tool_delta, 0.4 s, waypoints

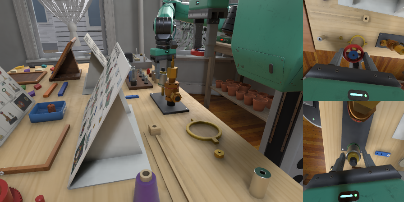R 52 236 847, 1 100 0, -84 0 -55, 51. L 130 73 496, 1 100 0, -20 0 98, 59. Base. Camera 344, 0 40 92, 100 0 0

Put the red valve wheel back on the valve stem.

R500500497500500499505 L500501500500500500490 B500500500
